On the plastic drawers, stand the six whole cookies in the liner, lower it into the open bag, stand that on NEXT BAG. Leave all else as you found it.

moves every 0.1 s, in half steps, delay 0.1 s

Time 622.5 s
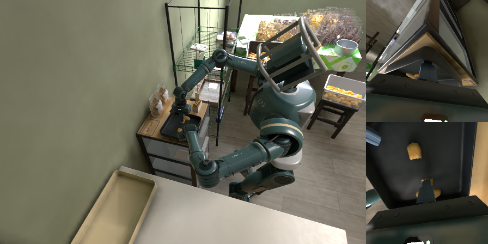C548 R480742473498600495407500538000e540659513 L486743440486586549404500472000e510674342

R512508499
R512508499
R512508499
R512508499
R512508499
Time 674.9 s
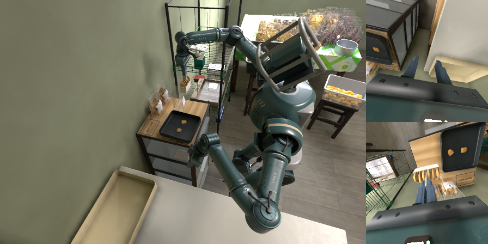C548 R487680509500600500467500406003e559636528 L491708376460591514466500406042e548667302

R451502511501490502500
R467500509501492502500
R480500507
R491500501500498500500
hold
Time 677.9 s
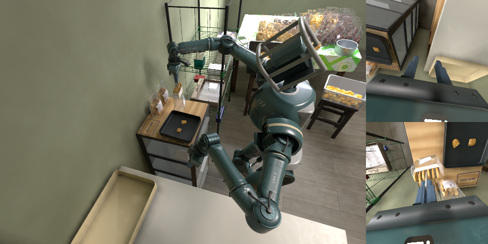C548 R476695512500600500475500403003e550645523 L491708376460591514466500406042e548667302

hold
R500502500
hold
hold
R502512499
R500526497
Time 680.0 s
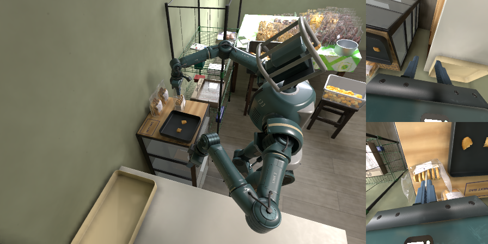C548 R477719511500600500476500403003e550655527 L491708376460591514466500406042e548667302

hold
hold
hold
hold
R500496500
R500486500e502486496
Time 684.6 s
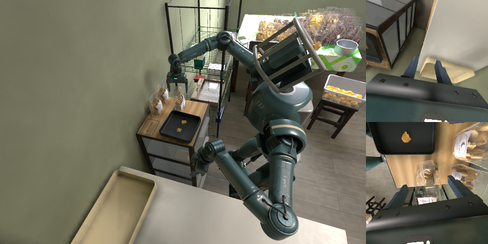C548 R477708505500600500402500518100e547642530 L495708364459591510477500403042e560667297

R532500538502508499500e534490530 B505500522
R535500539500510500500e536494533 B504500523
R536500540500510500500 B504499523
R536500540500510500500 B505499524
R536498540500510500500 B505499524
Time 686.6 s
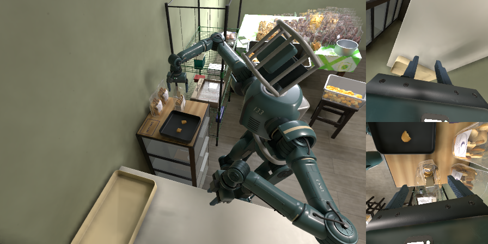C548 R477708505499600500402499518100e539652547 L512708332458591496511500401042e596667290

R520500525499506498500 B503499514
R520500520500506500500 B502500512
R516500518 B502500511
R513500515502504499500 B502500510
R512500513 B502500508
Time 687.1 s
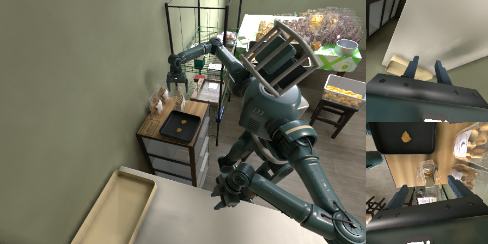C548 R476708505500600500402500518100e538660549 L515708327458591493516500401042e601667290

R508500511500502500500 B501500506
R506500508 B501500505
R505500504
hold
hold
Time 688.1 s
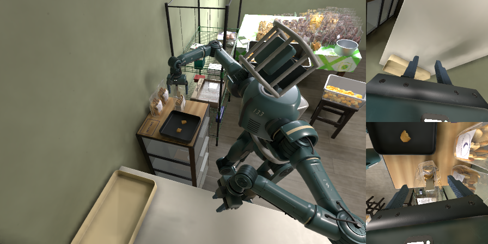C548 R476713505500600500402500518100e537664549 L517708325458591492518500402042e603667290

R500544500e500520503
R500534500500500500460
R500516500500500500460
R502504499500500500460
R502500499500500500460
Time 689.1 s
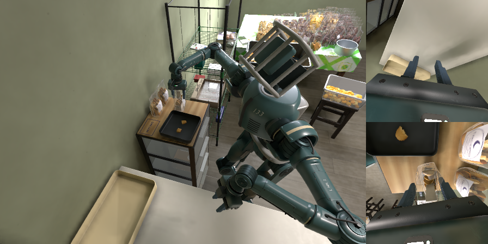C548 R476721505500600500402500518053e537667549 L517708325458591492518500402042e603667290

R500500500500500500490
R500500500500500500490
R500500500500500500490
R500500500500500500490
R500500500500500500490
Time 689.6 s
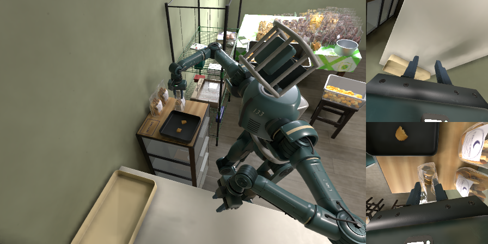C548 R476721505500600500402500518028e537667549 L517708325458591492518500402042e603667290

R500500500500500500490
R500500500500500500490
R500500500500500500491
R500500500500500500494
hold
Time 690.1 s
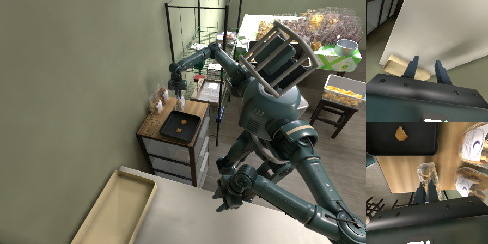C548 R476721505500600500402500518004e537667549 L517708325458591492518500402042e603667290

hold
hold
hold
hold
hold
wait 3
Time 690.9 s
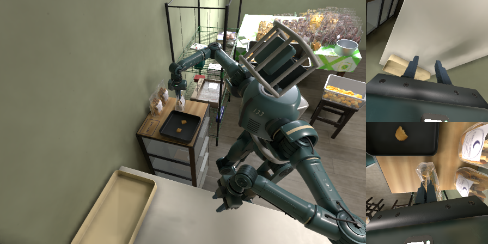C548 R476721505500600500402500518003e537667549 L517708325458591492518500402042e603667290

hold
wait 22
R500498500
R500488500
R500474500
R500460500
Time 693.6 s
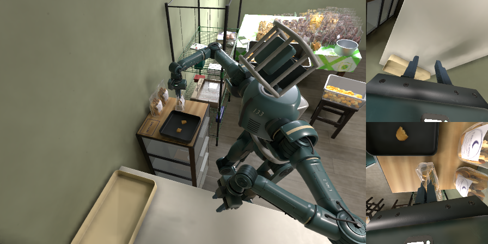C548 R476720505500600500402500518003e537667549 L517708325458591492518500402042e603667290

R500450500
R500452500
R500462500
R498478501
R500492500
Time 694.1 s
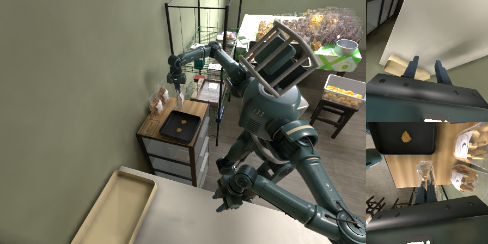C548 R476709505500600500402500518003e536665549 L517708325458591492518500402042e603667290

R500498500500498500500
hold
R500500500
hold
hold
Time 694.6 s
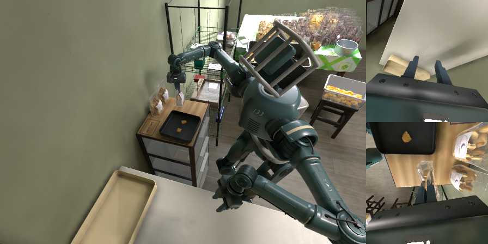C548 R476708505500600500401500517003e536665549 L517708325458591492518500402042e603667290

hold
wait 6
R500494497
R498488494
R496478491
R494474485
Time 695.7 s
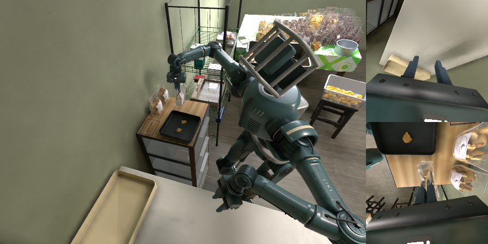C548 R476707504500600500401500517003e535664549 L517708325458591492518500402042e603667290

R493478476500502500500
R489484468500504500500
R487492458500504500500
R483498448500504500500
R479500436500506500500
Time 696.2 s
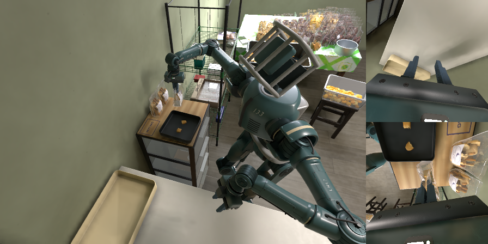C548 R474702497500600500402500519003e530659545 L517708325458591492518500402042e603667290

R478500428500508500500
R475500420500508500500
R471500415500508500500
R469498412498508501500
R468498414498508501500
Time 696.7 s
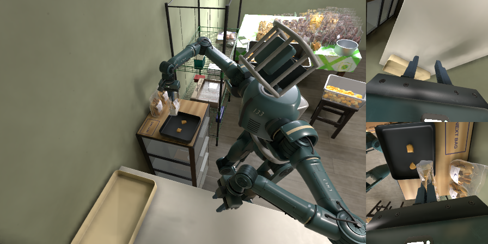C548 R467703477500600501403500526003e516649533 L517708325458591492518500402042e603667290

R464500425500506500500
R457502437500506500500
R450504455498506501500
R443502469498504501500
R438502485
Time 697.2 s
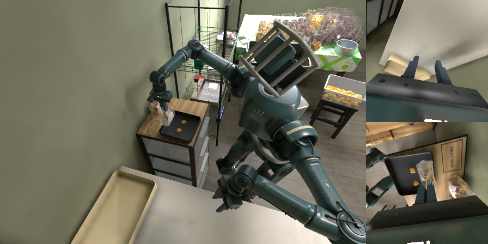C548 R456703459500600500405500532003e504645516 L517708325458591492518500402042e603667290

R434504498500502500500
R436506507
R442504512
R452502512
R463502510
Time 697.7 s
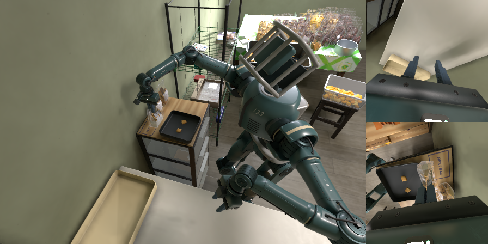C548 R439704459501600500406501533003e498647505 L517708325458591492518500402042e603667290

R472502505
R481500504
R490500503
hold
hold
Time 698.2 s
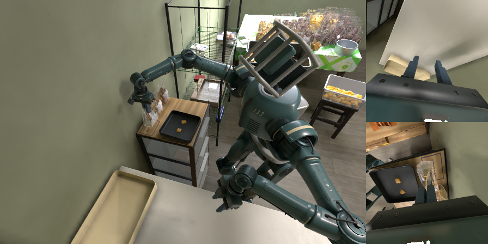C548 R432704460500600500406500533003e495649501 L517708325458591492518500402042e603667290

hold
hold
hold
hold
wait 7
R496502501
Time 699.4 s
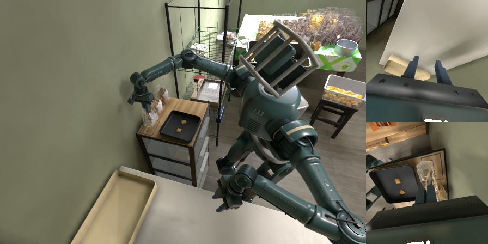C548 R432704460500600500406500533003e495649501 L517708325458591492518500402042e603667290

R488506504
R480512507
R476516507500502500500
R476526505
R481534504
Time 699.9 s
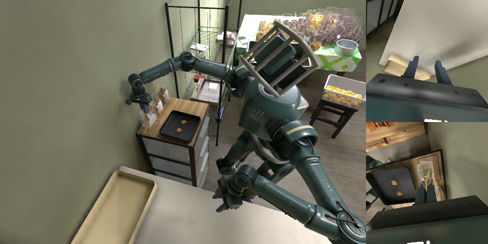C548 R428707462500600500406500534003e494651498 L517708325458591492518500402042e603667290

R488538504
R496538501
R499532498e500508500
R500526497e500506500
R499520496e502504499
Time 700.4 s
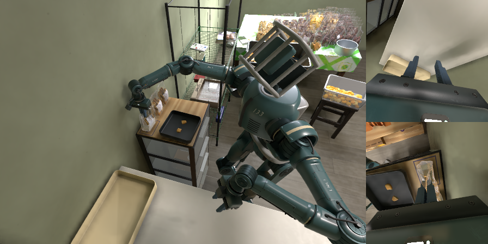C548 R426717462500600500406500534003e492656496 L517708325458591492518500402042e603667290

R498518494
R498514494
R499512496
R499506498
hold
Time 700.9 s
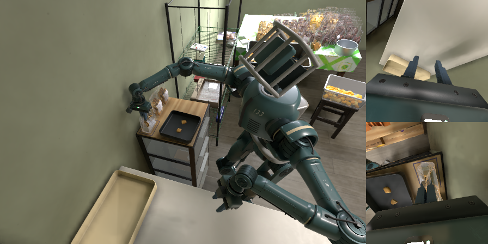C548 R425721461500600500406500534003e492657495 L517708325458591492518500402042e603667290

R500500500
hold
hold
R500500500498500501540
R500500500498500501540
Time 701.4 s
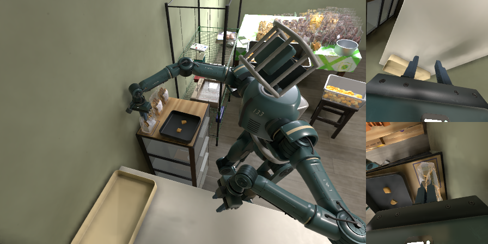C548 R425721461500600500406500534003e492658494 L517708325458591492518500402042e603667290

R500500500500500500540
R500500500500500500540
R500500500500500500540
R498500501500500500540
R500500500500500500540
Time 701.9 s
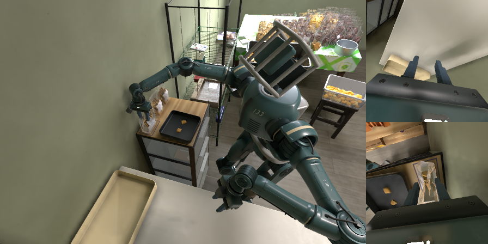C548 R425721461500600500406500534044e492658495 L517708325458591492518500402042e603667290

R500500500500500500536
R500500500
hold
hold
hold
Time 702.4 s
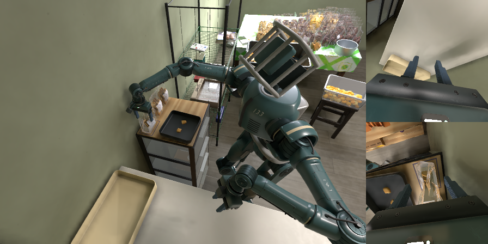C548 R425721461500600500406500534085e492658495 L517708325458591492518500402042e603667290

R500498500
R500490500
R500476500
R500456500
R503440500
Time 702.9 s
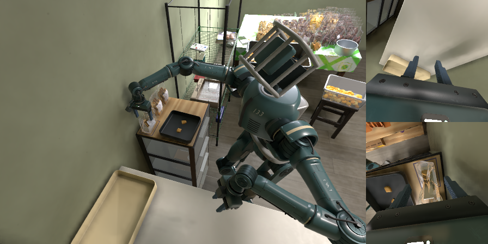C548 R425718461500600500406500534085e492657495 L517708325458591492518500402042e603667290

R511440502500504500500
R523448505500508500460
R547468511502516499460
R569488514502524499460
R589502518500530500460
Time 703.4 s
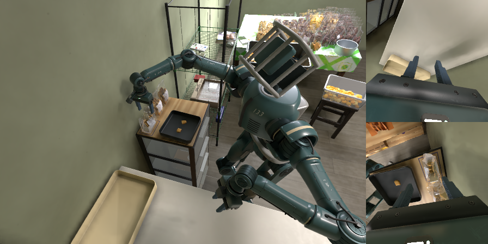C548 R433705462500600500409500542069e495649500 L517708325458591492518500402042e603667290

R601508521499534498460e546484585
R604518521499534498460e546492578
R602530518499534498460e543504570
R590542516500530497462e536512558
R580548516500528497500
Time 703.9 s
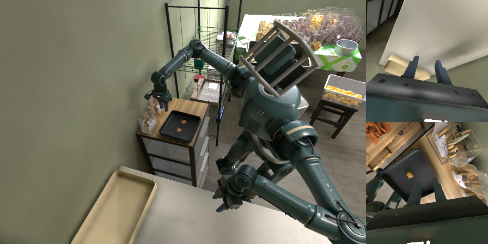C548 R459710467499600500426500567024e507647522 L517708325458591492518500402042e603667290

R572554515500524500500
R568558513500522500500
R563556512499522498500e520540535
R555550512500520497500
R541538510502514499500
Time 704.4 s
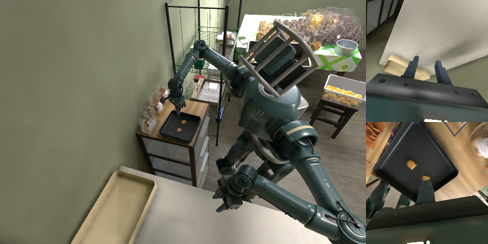C548 R477724470500600500442500582000e514654533 L517708325458591492518500402042e603667290

R528526505500508500500
R516514501
R506506501499502498500
hold
hold
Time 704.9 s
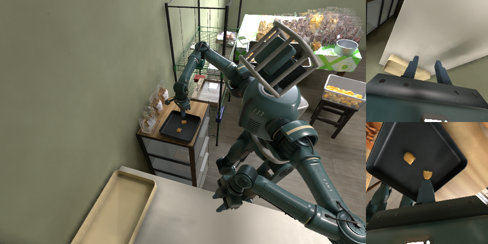C548 R483729471500600500447500585000e517658536 L517708325458591492518500402042e603667290

hold
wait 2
R496518501501500504500
R492538499500500507500
R492548499499500506500e493528500
R492546499499500506500e493524497
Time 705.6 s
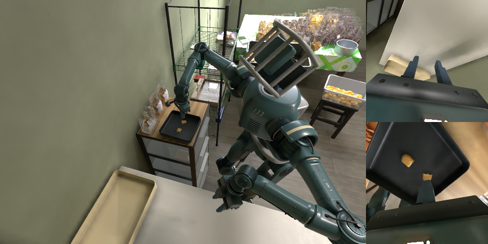C548 R482734471497600500447499585000e516659535 L517708325458591492518500402042e603667290

R496536501e495514496
R499522498
R500510500
hold
hold
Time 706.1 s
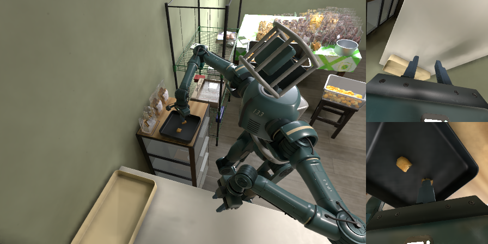C548 R481741471495600500447498585000e515663535 L517708325458591492518500402042e603667290

R500500500
hold
R500506500
R500510500
R500508500
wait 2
R499504498500492500500
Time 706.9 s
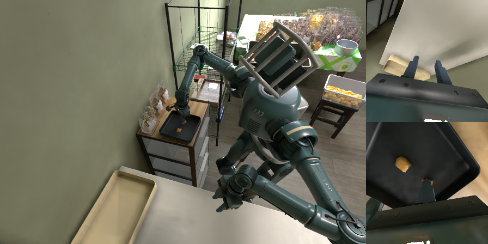C548 R481742471495600500447498585000e514663535 L517708325458591492518500402042e603667290

R498504497500484500500
R498504497500478500500
R499504496500474500500
R499504496498470501500
R498504494498466501500
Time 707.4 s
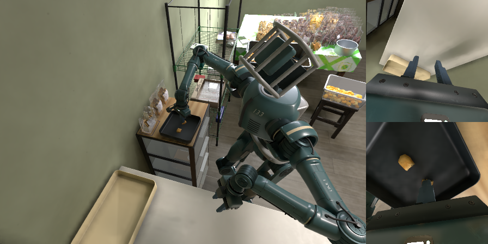C548 R481742470495600499435498576000e514663534 L517708325458591492518500402042e603667290

R498504494500464500500
R497504492500462500500
R497504492500460500500
R497504492500458500500e494494495
R497504492500458500500e495492496
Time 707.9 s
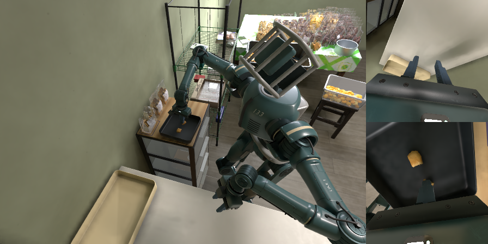C548 R480742468496600497414498551000e513663534 L517708325458591492518500402042e603667290

R497504492500458500500e495496496
R498504494500460500500e495498493
R497504495500462500500
R495504493498464501500
R495504493498464501500
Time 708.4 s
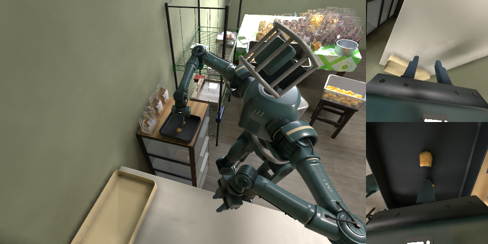C548 R480742467497600496401498516000e512662532 L517708325458591492518500402042e603668290

R498504494500466500500
R498504494500470500500
R499504496500476500500
R499504496500480500500
R499504498500486500500
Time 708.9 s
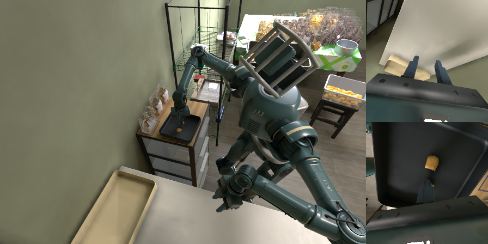C548 R479742465498600496401498489000e511662531 L517708325458591492518500402042e603667290

hold
hold
hold
hold
R500504500500492500500
R502504499500482500500
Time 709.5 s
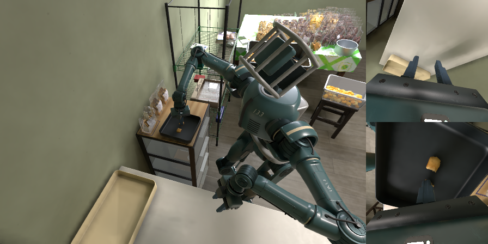C548 R479742465499600496402498482000e511662531 L517708325458591492518500402042e603667290

R502504499499472498500
R502504499499468498500
R500504500498466501500
R500504500498466501500e498496497
R500504500500470500500
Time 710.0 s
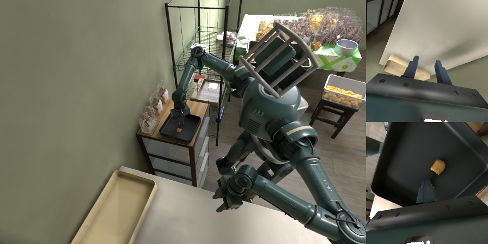C548 R479742465500600495410498457000e511663531 L517708325458591492518500402042e603667290

R500504500500476500500
R500504500500486500500
R498504501500494500500
hold
hold
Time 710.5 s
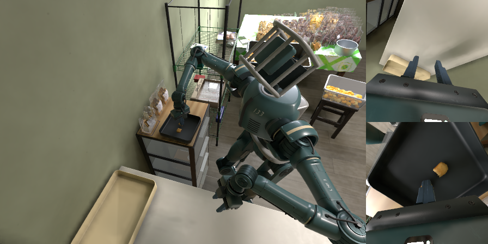C548 R479742465501600495417498444000e510662531 L517708325458591492518500402042e603667290

hold
R500492500
R500478500
R500456500
R506438501501502502540
R522428506504506502540
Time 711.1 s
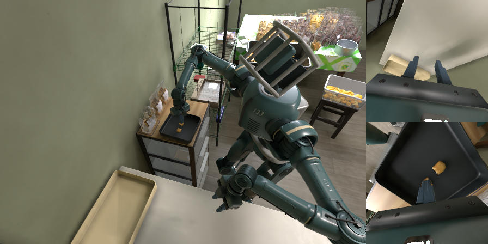C548 R479736465501600495417498444000e511661531 L517708325458591492518500402042e603667290

R540426511510512503540
R559426517513518505540
R574428521516522506540e527474517
R572436522516522506540e523472511
R562448517515520504540
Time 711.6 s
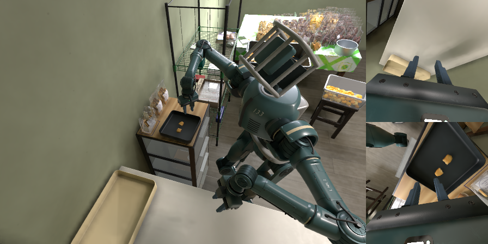C548 R494716468496600506410499457040e518655536 L517708325458591492518500402042e603667290

R544462513511514502540
R531474509508510501540
R516486506503506500540
R506496501502502499539
hold
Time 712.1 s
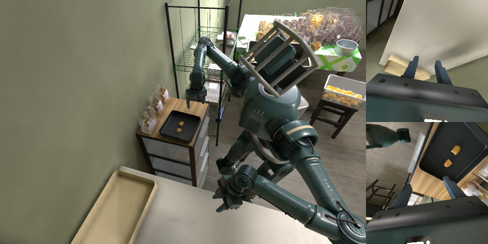C548 R503708471495599513406500466085e521651537 L517708325458591492518500402042e603667290

hold
hold
hold
hold
hold
